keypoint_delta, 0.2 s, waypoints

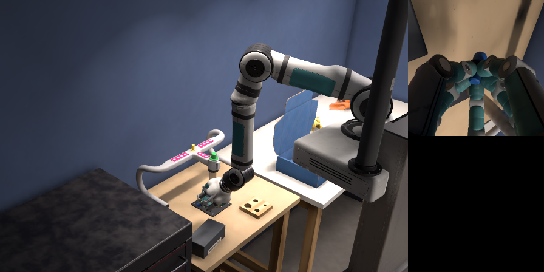R 48 1143 1596, -46 78 42, 10 -42 90, 8, tips 0 -12 145, 12 -3 145, 7 9 146, -6 10 146, -12 -4 146. Base. Camera 1251, 2 47 88, 100 -4 0

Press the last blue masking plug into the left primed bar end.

R482506487486487510490496496t501512492i483507488m491488491r511486489l516505490
